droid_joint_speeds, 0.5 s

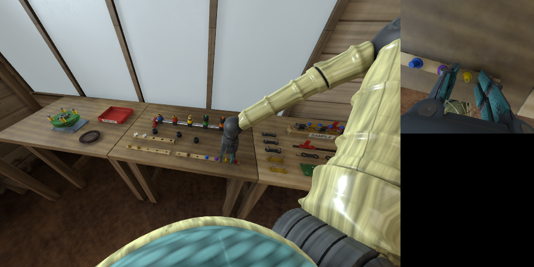R joints 142 51 10 133 92 45 92, 510 -347 34, 1 0 -100, -54 -84 0, 44. Torso joints 663. Head -22 43. Camera 127 -32 666, 67 -28 -69, -38 -93 0

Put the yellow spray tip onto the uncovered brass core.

[0.00, 0.00, 0.00, 0.00, 0.00, 0.00, 0.00, 0.92, 0.000, 0.00, 0.00]
